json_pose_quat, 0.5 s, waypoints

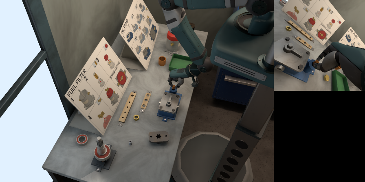R 322 53 91, 8 1 -100, 99 14 9, 3, tips 15 34 124, 16 61 125, 7 45 63. Camera -69 938 1207, 37 -52 -77, -83 -56 -2
{"arm": {"position": [0.322, 0.053, 0.091], "rotation": [0.028, 0.655, 0.755, 0.032], "gripper": 0.003, "thumb": [0.015, 0.034, 0.124], "index": [0.016, 0.061, 0.125], "middle": [0.007, 0.045, 0.063]}}

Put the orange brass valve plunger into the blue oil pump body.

{"arm": {"position": [0.324, 0.053, 0.087], "rotation": [0.027, 0.655, 0.754, 0.033], "gripper": 0.000, "thumb": [0.016, 0.041, 0.123], "index": [0.017, 0.054, 0.124]}}
